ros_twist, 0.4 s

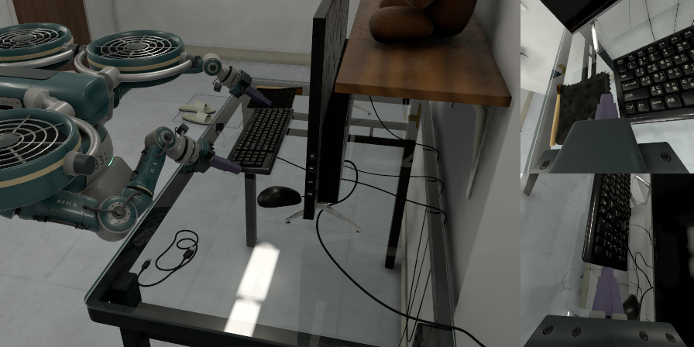R 390 208 22, 64 52 -56, 65 2 76, 0. L 377 627 24, 70 31 -64, 2 -91 -42, 0. Camera 720 -861 713, -20 82 -53, 97 24 -1

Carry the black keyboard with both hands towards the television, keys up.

right_twist: {linear: {x: -0.002, y: 0.026, z: -0.001}, angular: {x: 0.00, y: 0.00, z: 0.00}}
right_gripper: {position: 0.000}
left_twist: {linear: {x: 0.001, y: -0.025, z: -0.002}, angular: {x: 0.00, y: 0.00, z: 0.00}}
left_gripper: {position: 0.000}
